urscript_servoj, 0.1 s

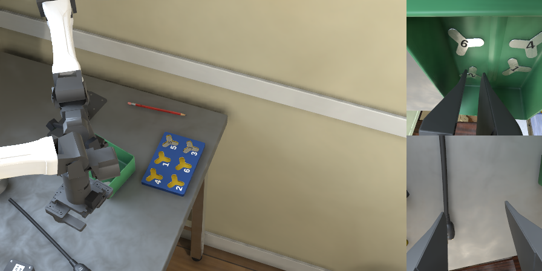R joints 50 30 69 82 90 49, 273 3 928, -1 -3 -100, -1 100 -3, 75. L joints 47 -26 143 41 101 28, 211 160 862, 39 -13 -91, 29 96 -1, 19. Camera 937 -555 2262, -30 54 -79, 86 51 3
servoj([0.8717, 0.5291, 1.2072, 1.4336, 1.5774, 0.8622]) # right
rq_move(0) # right
servoj([0.8129, -0.4510, 2.4974, 0.7135, 1.7688, 0.4810]) # left
rq_move(190) # left

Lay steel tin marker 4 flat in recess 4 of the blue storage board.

servoj([0.7759, -0.4553, 2.4804, 0.7521, 1.7135, 0.3741]) # left
